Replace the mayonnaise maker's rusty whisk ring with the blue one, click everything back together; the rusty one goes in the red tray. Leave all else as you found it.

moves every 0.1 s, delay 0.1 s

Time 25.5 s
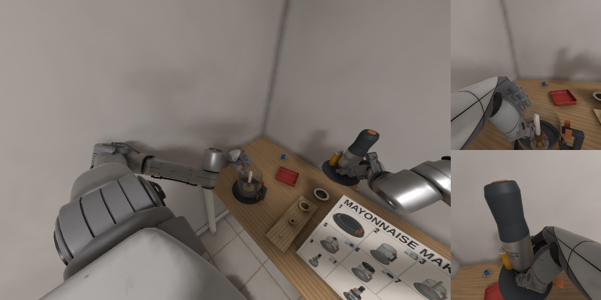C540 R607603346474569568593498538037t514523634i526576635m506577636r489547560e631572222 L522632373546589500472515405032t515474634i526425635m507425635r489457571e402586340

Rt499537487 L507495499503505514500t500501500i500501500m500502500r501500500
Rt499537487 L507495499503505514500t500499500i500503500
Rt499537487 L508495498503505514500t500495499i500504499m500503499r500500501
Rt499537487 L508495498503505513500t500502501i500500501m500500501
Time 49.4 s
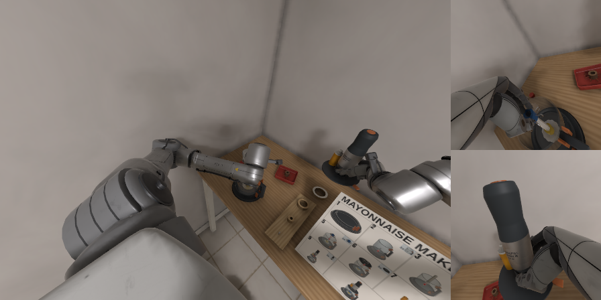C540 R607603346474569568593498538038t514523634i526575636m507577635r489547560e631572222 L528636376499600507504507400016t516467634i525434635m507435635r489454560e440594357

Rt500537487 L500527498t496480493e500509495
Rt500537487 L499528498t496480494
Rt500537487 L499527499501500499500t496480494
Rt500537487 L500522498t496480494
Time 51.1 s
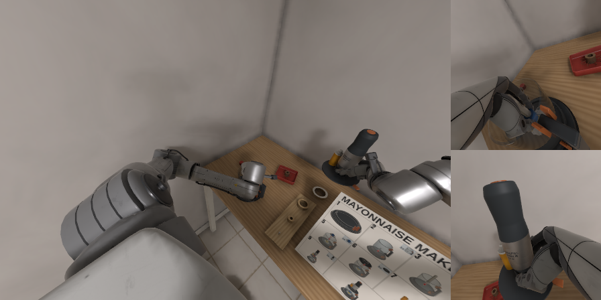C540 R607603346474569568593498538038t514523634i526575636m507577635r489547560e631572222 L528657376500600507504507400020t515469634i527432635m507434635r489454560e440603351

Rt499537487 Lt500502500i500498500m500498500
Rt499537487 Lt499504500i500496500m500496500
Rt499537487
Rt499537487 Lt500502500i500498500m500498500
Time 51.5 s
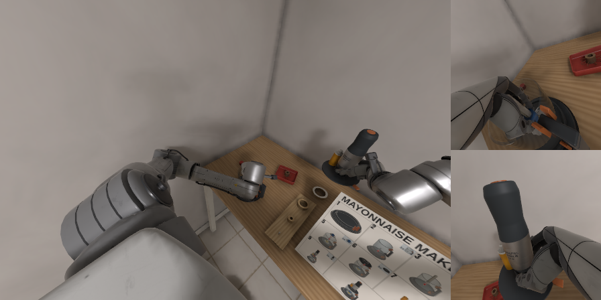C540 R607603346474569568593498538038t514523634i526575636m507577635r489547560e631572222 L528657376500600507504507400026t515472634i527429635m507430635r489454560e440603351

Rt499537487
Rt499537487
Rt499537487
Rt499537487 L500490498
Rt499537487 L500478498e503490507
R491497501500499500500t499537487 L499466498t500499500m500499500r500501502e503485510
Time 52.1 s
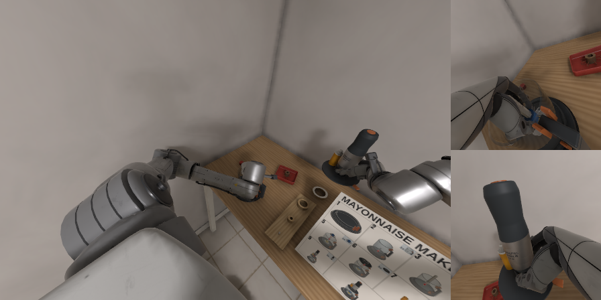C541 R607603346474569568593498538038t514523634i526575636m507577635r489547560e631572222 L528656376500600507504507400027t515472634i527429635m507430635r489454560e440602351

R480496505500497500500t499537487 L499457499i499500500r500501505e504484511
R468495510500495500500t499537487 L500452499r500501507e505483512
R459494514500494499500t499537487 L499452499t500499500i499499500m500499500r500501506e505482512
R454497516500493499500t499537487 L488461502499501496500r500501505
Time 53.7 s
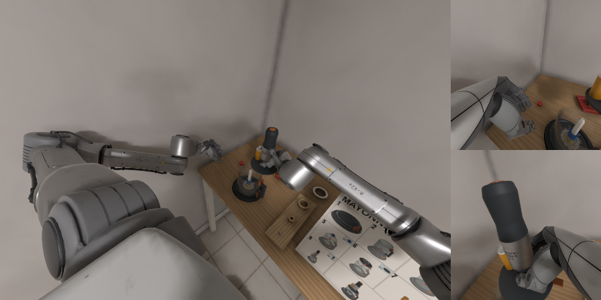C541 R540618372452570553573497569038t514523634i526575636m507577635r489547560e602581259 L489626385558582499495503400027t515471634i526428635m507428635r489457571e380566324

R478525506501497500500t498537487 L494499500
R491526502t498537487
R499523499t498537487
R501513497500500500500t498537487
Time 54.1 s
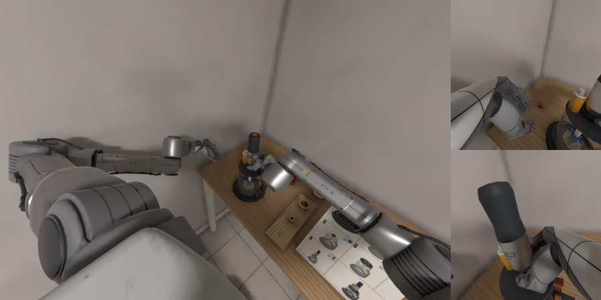C541 R529629376449570551569497573038t514523634i526575636m507577635r489547560e592588263 L486626386562579499495503400027t515471634i526428635m507428635r489457571e378567319

Rt498537487
Rt498537487
Rt498537487
Rt498537487
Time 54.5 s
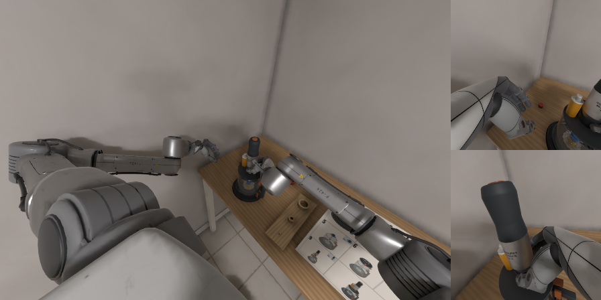C541 R529632376450570550569497573038t514523634i526575636m507577635r489547560e591588263 L486626386562579499495503400027t515471634i526428635m507428635r489457571e378567319

Rt498537487
Rt498537487
Rt498537487
Rt498537487
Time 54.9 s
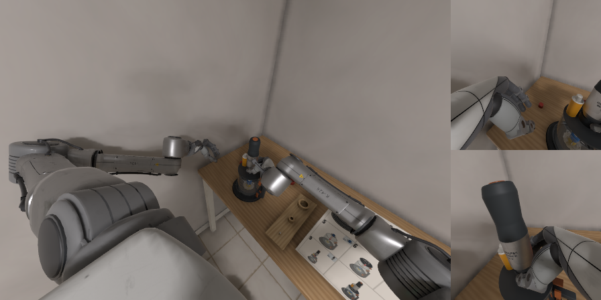C541 R529632376450570550569497573038t514523634i526575636m507577635r489547560e591588263 L486626386562579499495503400027t515471634i526428635m507428635r489457571e378567319

Rt498537487
Rt498537487
Rt498537487
Rt498537487
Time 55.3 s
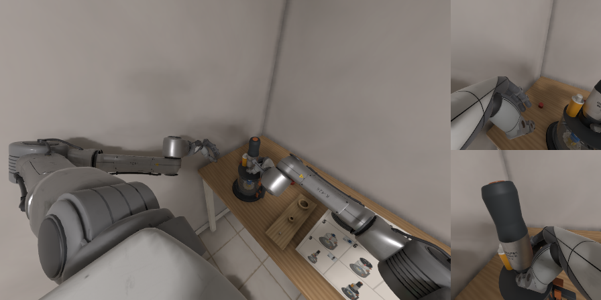C541 R529632376450570550569497573038t514523634i526575636m507577635r489547560e591588263 L486626386562579499495503400027t515471634i526428635m507428635r489457571e378567319

Rt498537487
Rt498537487
Rt498537487
Rt498537487
R500499498501500501500t498537487
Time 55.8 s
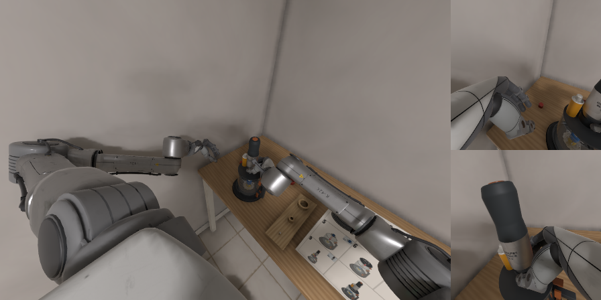C541 R529632376450570550569497573038t514523634i526575636m507577635r489547560e591588263 L486626386562579499495503400027t515471634i526428635m507428635r489457571e378567319

R500500498t498537487
R501501498t498537487
R500502498501499500500t498537487
R500502498t497537487
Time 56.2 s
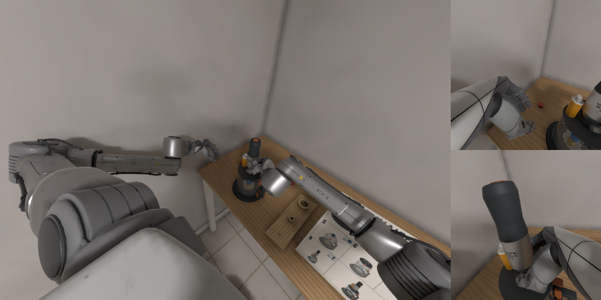C541 R529633376449569551569497573038t514523634i526575636m507577635r489547560e591589262 L486626386562579499495503400027t515471634i526428635m507428635r489457571e378567319

R500502498t497537487
R500502498t497537487
R500502498t497537487
R500502498t497537487
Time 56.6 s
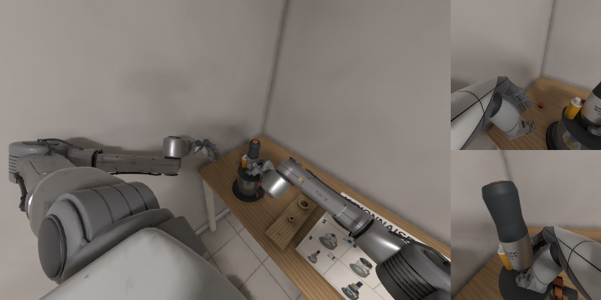C541 R529635376449569551568497573038t514523634i526575636m507577635r489547560e591590262 L486626386562579499495503400027t515471634i526428635m507428635r489457571e378567319

R500502497t497537487
R500502497t497537487
R500502498t497537487
Rt497537487
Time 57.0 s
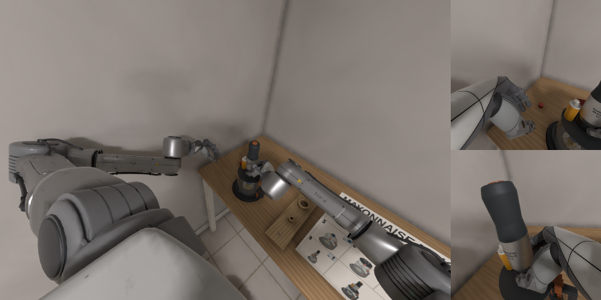C541 R529637376448569551568497573038t514523634i526575636m507577635r489547560e590591262 L486626386562579499495503400027t515471634i526428635m507428635r489457571e378567319

Rt497537487
Rt497537487
Rt497537487
R500500498t497537487
R500502498t497537487
R500504498t497537487
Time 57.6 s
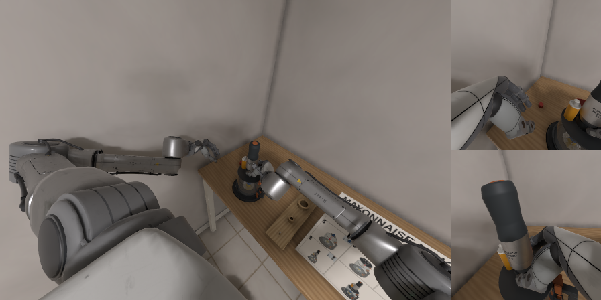C540 R529637376449569551568497573038t514523634i526575636m507577635r489547560e590591262 L486626387562579499495503400027t515471634i526428635m507428635r489457571e378568319

R500505498t497537487
R500507498t497537487
R500508499t497537487
Rt497536487
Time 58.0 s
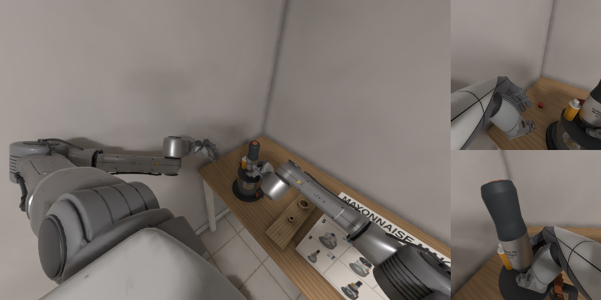C540 R529638377448568551568496573037t514523634i526576636m507577635r489547560e590592262 L486626387562579499495503400027t515471634i526428635m507428635r489457571e378568320

R501507498t504537487i497481494m499481493
Rt504537487
Rt504537487
Rt504537488
Rt504537488
Rt504537488
R500507499t502523494i498488497m500488496
R500503499t500504500i500498500m500498500
R500500499t500499500i500501500m500501500
R500498499
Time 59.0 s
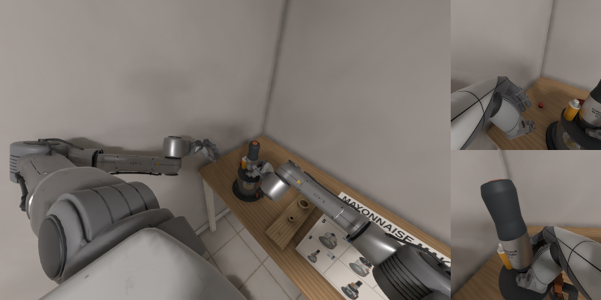C540 R529638376448569551568497573039t514522634i528577635m507579636r489547560e590592262 L486626387562579499495503400027t515471634i526428635m507428635r489457571e378568320

R500497498i499501500m500501500
Rt500500499i500501500m500501500
R500498498t500497500i500504500m500504500
Rt499494500i499509500m500508500r500498504
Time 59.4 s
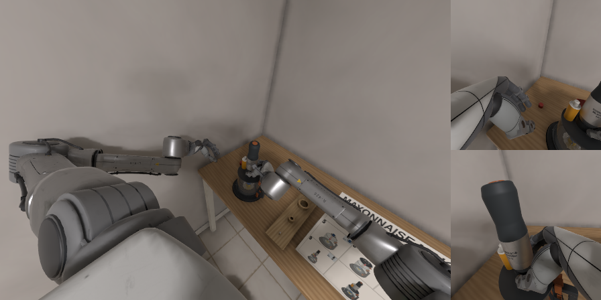C541 R529637376449569551568497573042t514520634i527578635m507580636r489547560e590591262 L486626387562579499495503400027t515471634i526428635m507428635r489457571e378567319

R502496496t499492500i499510500m500510500r500499505
R507491491t499491500i499510500m500510500r500499506
R513485486t499491500i499510500m500510500r500499506
R519480481t498490500i499510500m500510500r500499505
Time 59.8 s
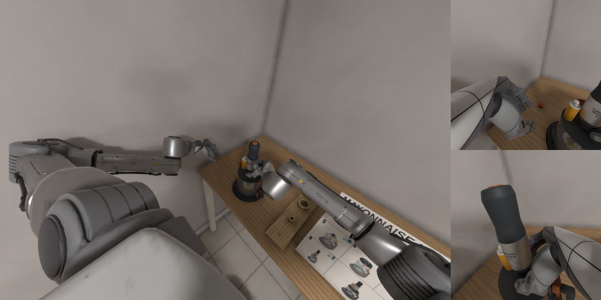C541 R532635374449569551568497573063t512511634i526590636m507591636r489545566e595590259 L486626386562579499495503400027t515471634i526428635m507428635r489457571e378567319

R522476477t499493500r500498504
R523475475i500504500m500503500
R522475476
R520477478m500499500
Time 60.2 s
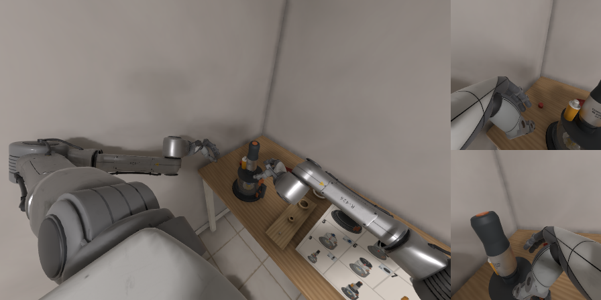C540 R539627366449569551568497573079t511503634i525598636m507599636r489543571e604587254 L486626387562579499495503400027t515471634i526428635m507428635r489457571e378567319

R518480480
R515484484
R510488489
R505494494
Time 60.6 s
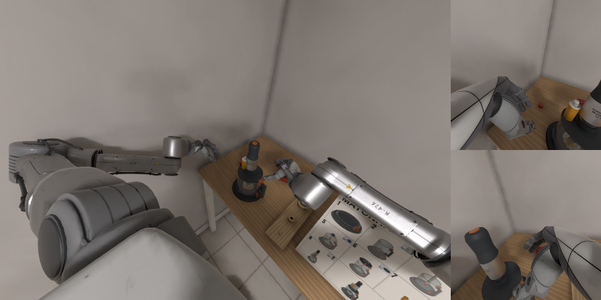C540 R548618358449569551568497573080t511503634i526599636m507599636r489543571e614581247 L486626387562579499495503400027t515471634i526428635m507428635r489457571e378567319

hold
hold
hold
R500499498
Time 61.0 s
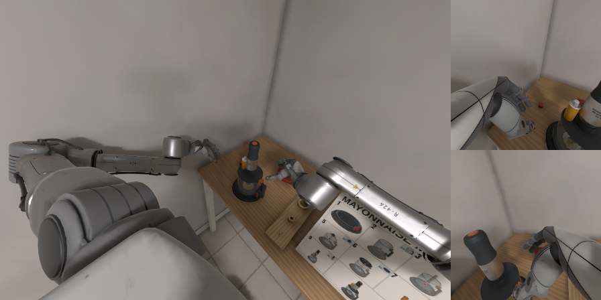C540 R548617357449569551568497573080t511503634i526599636m507599636r489543571e614581246 L486626387562579499495503400027t515471634i526428635m507428635r489457571e378567319

hold
hold
hold
hold
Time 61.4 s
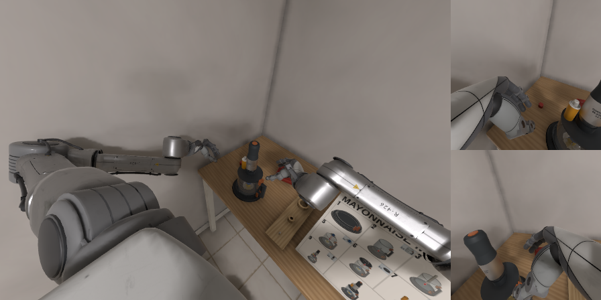C540 R548617357448569551568497573080t511503634i526599636m507599636r489543571e614581246 L486626387562579499495503400027t515471634i526428635m507428635r489457571e378567319

hold
hold
hold
hold
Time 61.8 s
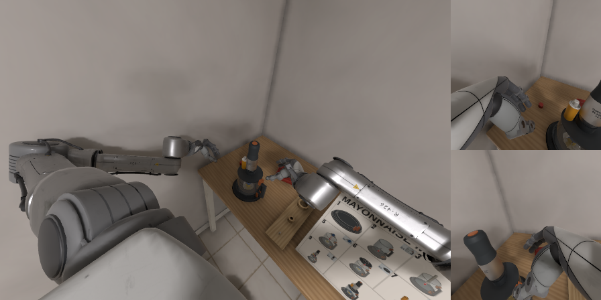C540 R548617357449569551568497573080t511503634i526599636m507599636r489543571e614581246 L486626387562579499495503400027t515471634i526428635m507428635r489457571e378567319

done
